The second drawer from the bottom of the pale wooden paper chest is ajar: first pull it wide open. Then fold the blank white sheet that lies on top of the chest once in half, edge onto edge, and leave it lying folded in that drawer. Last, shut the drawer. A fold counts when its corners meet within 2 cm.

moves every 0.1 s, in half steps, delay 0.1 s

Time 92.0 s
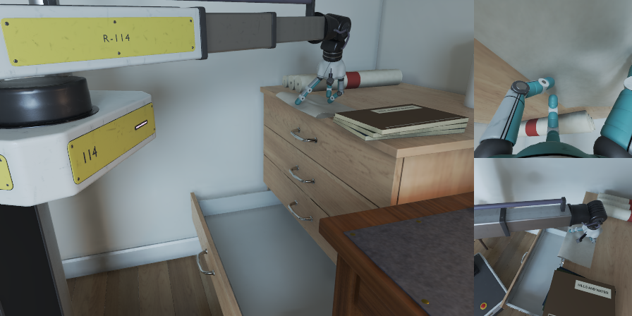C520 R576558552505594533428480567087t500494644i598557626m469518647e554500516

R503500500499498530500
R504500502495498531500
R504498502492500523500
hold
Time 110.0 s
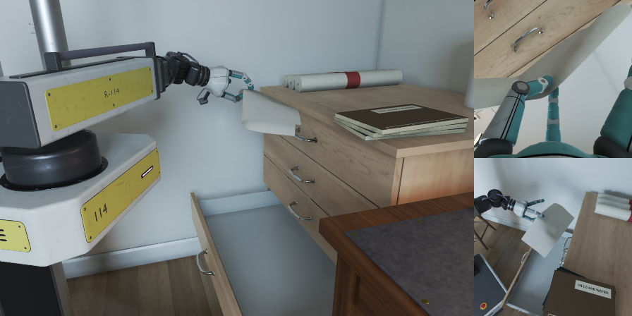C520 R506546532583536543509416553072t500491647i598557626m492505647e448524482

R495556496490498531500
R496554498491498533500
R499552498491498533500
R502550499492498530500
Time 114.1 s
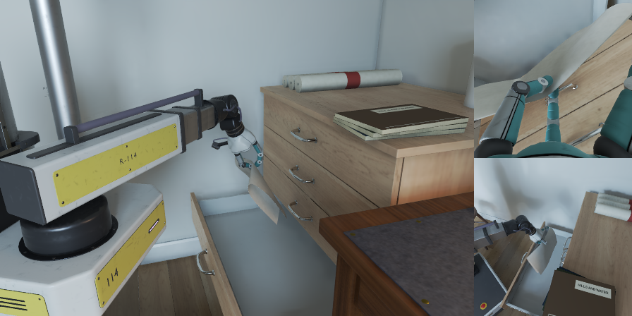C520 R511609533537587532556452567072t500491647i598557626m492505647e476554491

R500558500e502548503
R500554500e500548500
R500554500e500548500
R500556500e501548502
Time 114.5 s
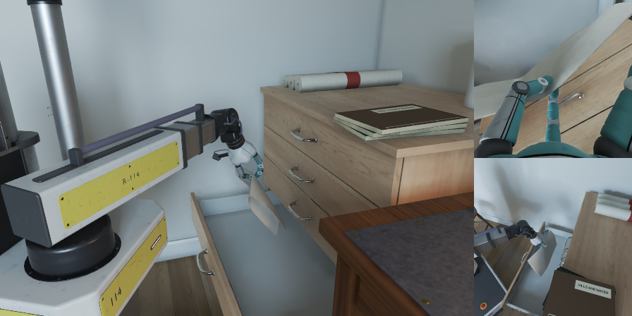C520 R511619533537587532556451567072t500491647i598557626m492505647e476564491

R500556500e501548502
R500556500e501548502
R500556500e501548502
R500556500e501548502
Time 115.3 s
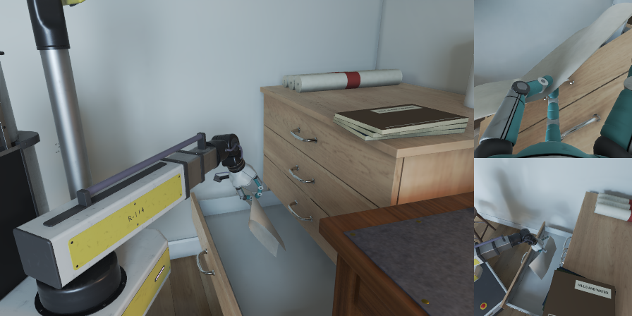C520 R511639533537587532556452567072t500491647i598557626m492505647e476584491

R500556500e501548502
R500556500e501548502
R500556500e501548502
R500556500e501548502
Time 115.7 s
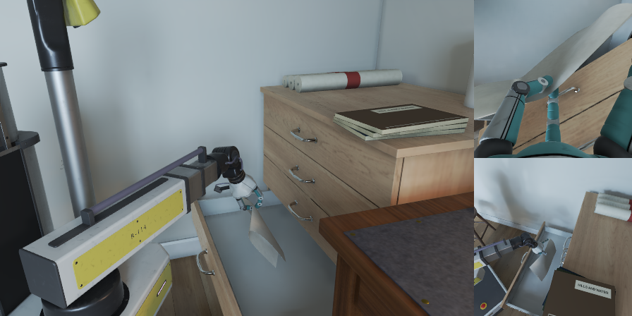C520 R511649533537587532556452567072t500491647i598557626m492505647e476594491

R500554500e500548500
R500548500e498548497
R499538498e495542496
R499528498e498530497
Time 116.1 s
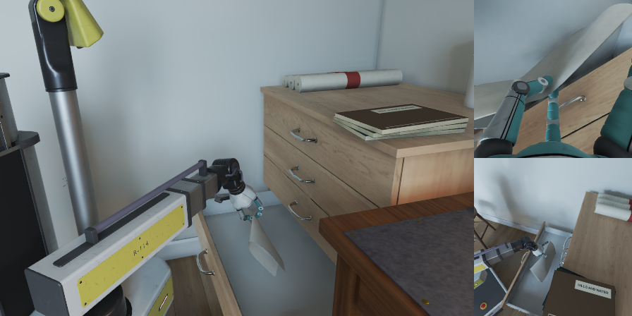C520 R511659533538587533556450567072t500491647i598557626m492505647e476604491

R500516500e500516500
hold
hold
hold
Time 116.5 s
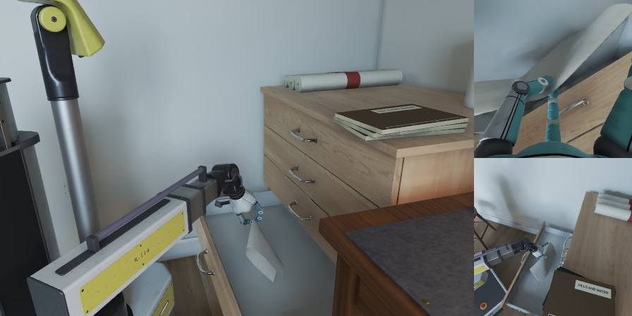C520 R511662533538586533555450567072t500491647i598557626m492505647e476609491

R508498501500500497500
R520496503501500494500
R532492507503500490500
R539488510504500488500
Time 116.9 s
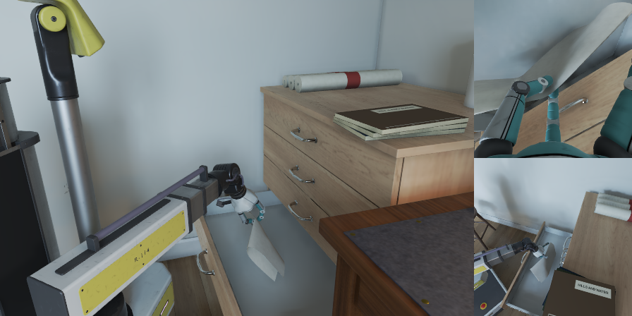C520 R513661533540585533554449566072t500491647i598557626m492505647e476608491

R539488510504500488500
R534488510503500490500
R527490508501500492500
R518492505501500494500
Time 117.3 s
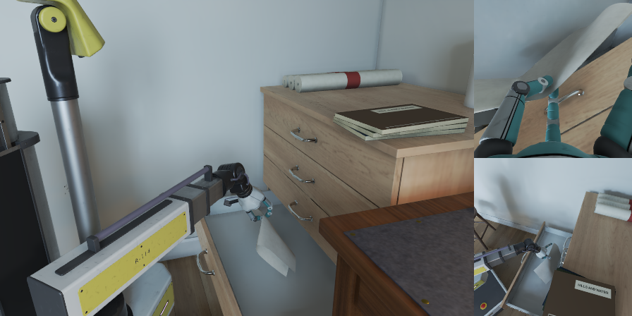C520 R521659535547581535550443565072t500491647i598557626m492505647e480609492

R510496503
hold
R500498500
hold
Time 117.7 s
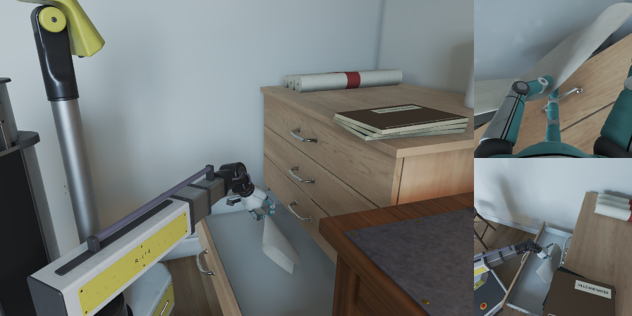C520 R523658536548580535549442565072t500491647i598557626m492505647e481609493

hold
hold
hold
hold
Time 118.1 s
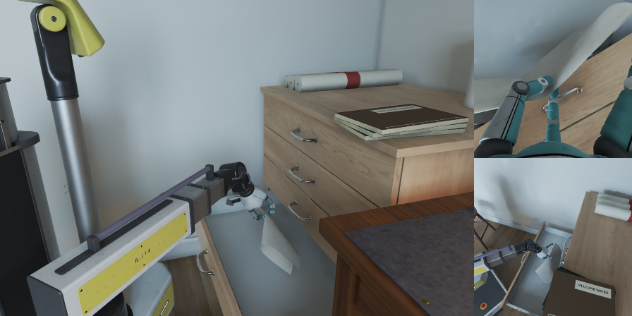C520 R523658536548580535549442565072t500491647i598557626m492505647e481608493

hold
hold
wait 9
R500504500
R500514500e500516500
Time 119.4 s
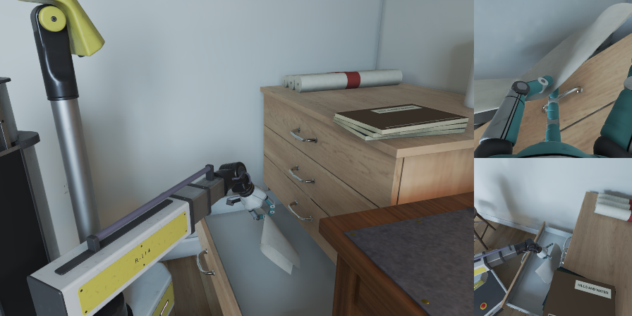C520 R523658536548580535549442565072t500491647i598557626m492505647e481608493

R500530500e500530500
R500546500e502542503
R500558500e506548505
R500560500e505548504
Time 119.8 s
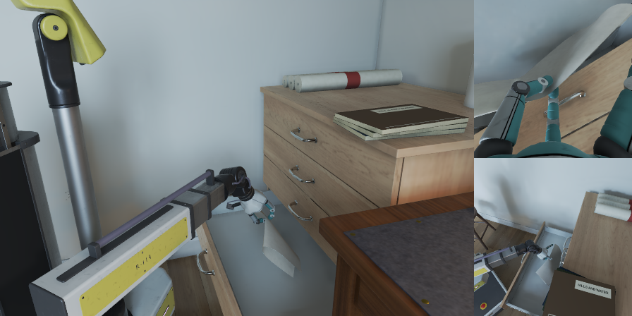C520 R523663536548580535549442565072t500491647i598557626m492505647e481614493

R500558500e502548503
R500556500e501548502
R500552500e500548500
R500542500e495548496
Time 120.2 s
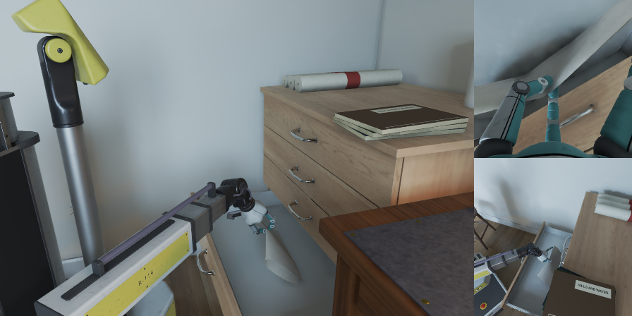C520 R523674536547581534550443566072t500491647i598557626m492505647e481624493

R500526500e495530496
hold
hold
hold
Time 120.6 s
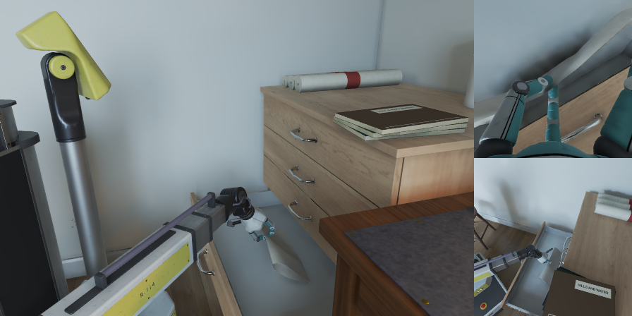C520 R523680536548580535549442565072t500491647i598557626m492505647e481630493

hold
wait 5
R500502500
R500514500e500516500
R500532500e500532500
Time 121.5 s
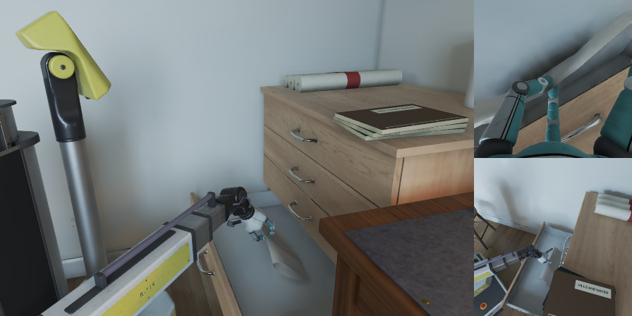C520 R523680536548580535549442565072t500491647i598557626m492505647e481630493

R500550500e502544503
R500558500e505548504
R502556499e504548502
R502550499e500548500
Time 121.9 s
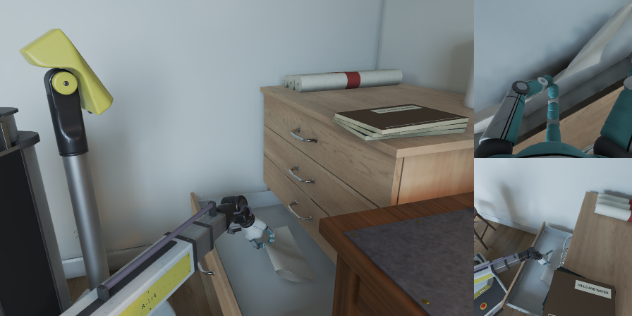C520 R523689536547581535550443565072t500491647i598557626m492505647e481638493

R500536500e496540498
hold
hold
hold
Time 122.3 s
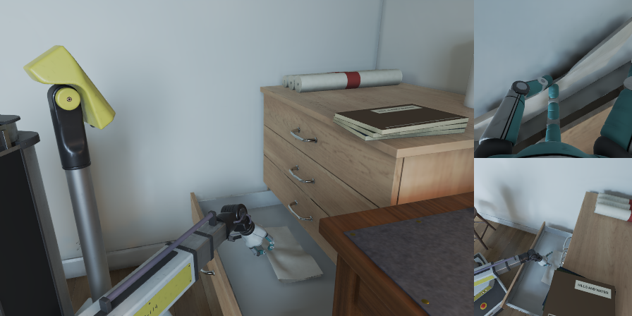C520 R523695536548580535549442565072t500490648i598557626m493506646e481646493

hold
hold
R494500499
R490500497
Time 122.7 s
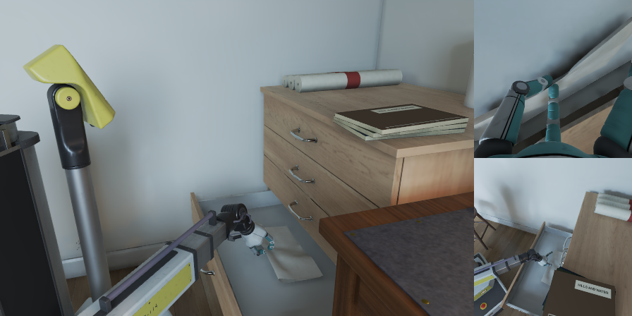C520 R523695536548580535549442565072t500490648i598557626m493506646e481646493

R485500496
R484500494
R485500496
R489500498
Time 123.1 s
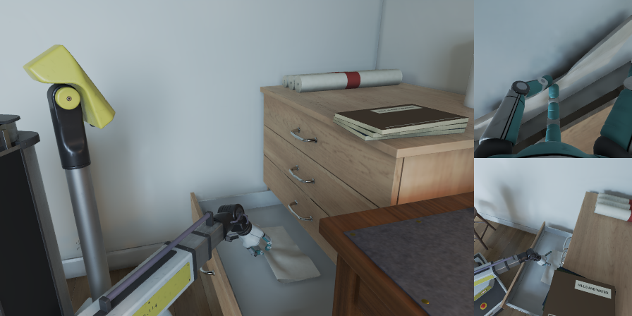C520 R520695535548580535549442565072t500490647i598557626m493506646e479646492

R494500499
hold
hold
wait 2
Rt500497499m497500500
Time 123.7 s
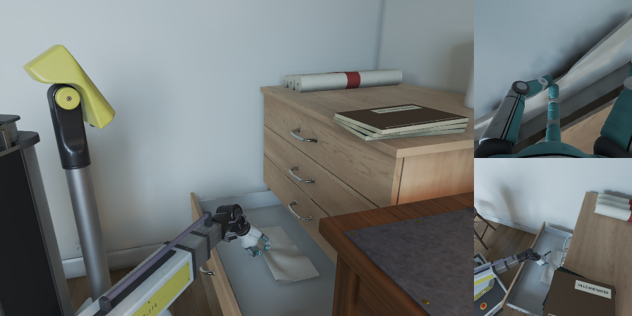C520 R519695535548580535549442565072t500491647i598557626m493506646e477646491

hold
hold
Rt500497499m497501500
Rt500497499
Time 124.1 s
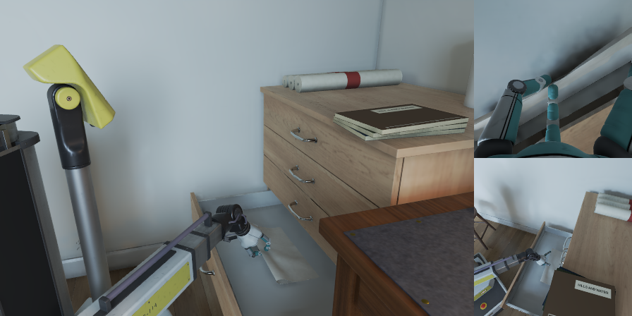C520 R519695535548580535549442565075t500488647i598557626m490506646e477646491

Rt500497499m497501500
Rt500497499m497501500
Rt500497499m497502500
Rt500496500
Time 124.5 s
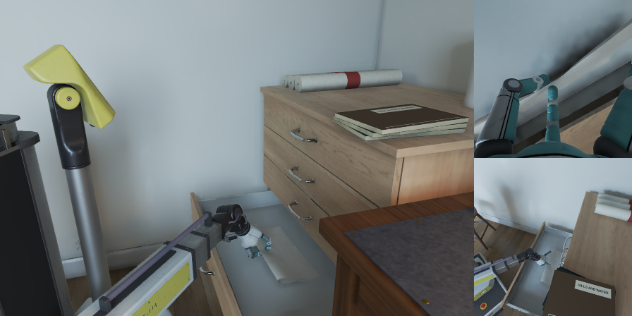C520 R519695535548580535549442565080t500484645i598557626m488507646e477646491

Rt500495500m498502500
Rt500495501m498502500
Rt500494501m497501500
Rt500494501m497501500
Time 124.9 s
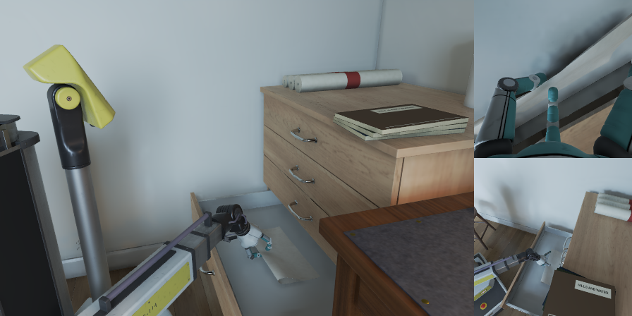C520 R519695535548580535549442565085t500479645i598557626m485509646e477646491

R496500498t500494501m497501500
R489500498t500494500m498502499
R482498495t500494500m498502499
R477498494t500494500m498502499
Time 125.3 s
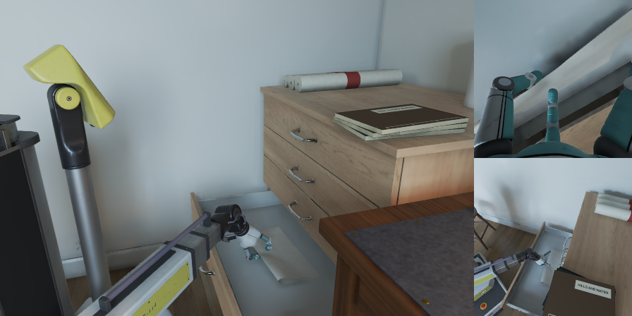C520 R518695534548580535549442565092t500471646i598557626m482510646e477646491

R477498492500502500500m496502500
R481500494m496502501
R488500496500500500500m495502501
Rm495502501
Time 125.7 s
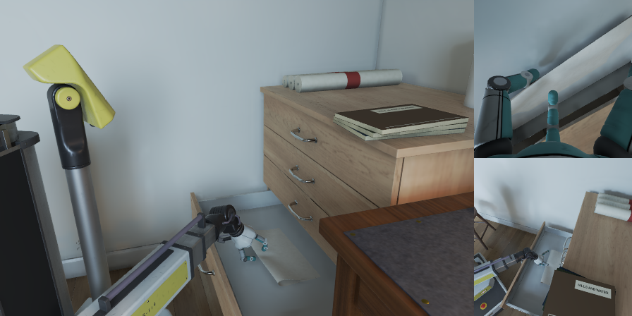C520 R513695533548580535550442565098t500466646i598557626m479512646e472646490

Rm496502500
Rm496503500
Rm496503500
Rm496503500
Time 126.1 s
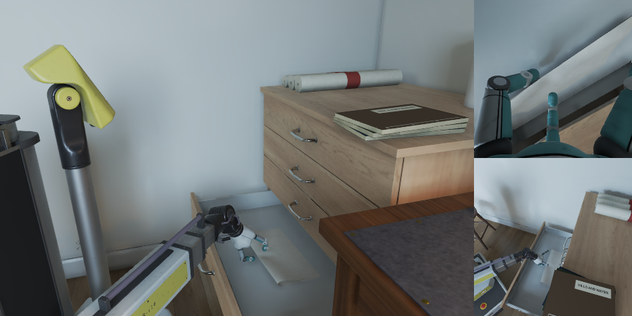C520 R513695533548580535549442565102t500466646i598557626m474515646e472646489

Rm496502500
hold
R500494500
R500484500e498486501
R500470500t500501500e498472501
